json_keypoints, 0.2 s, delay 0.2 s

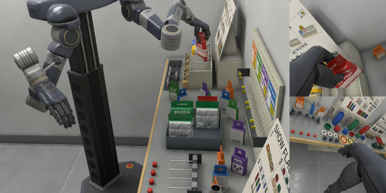R 291 -446 1108, 0 -1 -100, 100 0 0, 96, tips 15 -12 123, 21 106 124, 4 106 125, -13 107 122, -28 104 102. L 312 476 1101, 2 5 -100, -66 -75 -5, 8, tips 16 -36 124, 20 -60 125, 4 -59 125, -13 -56 122, -28 -57 109. Base. Camera 1200 -979 1708, -60 64 -48, 76 64 -9
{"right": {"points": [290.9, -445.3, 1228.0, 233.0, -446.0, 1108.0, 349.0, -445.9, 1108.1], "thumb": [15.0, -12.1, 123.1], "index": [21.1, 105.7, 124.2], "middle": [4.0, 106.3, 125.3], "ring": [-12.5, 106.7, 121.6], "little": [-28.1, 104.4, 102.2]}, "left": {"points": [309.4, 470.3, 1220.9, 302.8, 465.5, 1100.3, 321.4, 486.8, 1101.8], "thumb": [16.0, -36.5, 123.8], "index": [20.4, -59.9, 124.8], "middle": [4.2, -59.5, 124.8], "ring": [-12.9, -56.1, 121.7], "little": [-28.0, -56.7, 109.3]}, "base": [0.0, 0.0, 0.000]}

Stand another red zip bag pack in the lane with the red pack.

{"right": {"points": [290.6, -444.0, 1228.5, 232.6, -445.0, 1108.5, 348.6, -445.0, 1108.5], "thumb": [14.9, -12.0, 123.1]}, "left": {"points": [239.1, 543.4, 1221.0, 236.8, 544.1, 1100.6, 253.4, 555.4, 1102.0], "thumb": [15.9, -45.0, 120.9], "index": [21.0, -55.0, 123.4], "middle": [4.3, -57.5, 124.0], "ring": [-12.5, -55.4, 121.7]}, "base": [0.1, -0.1, 0.000]}
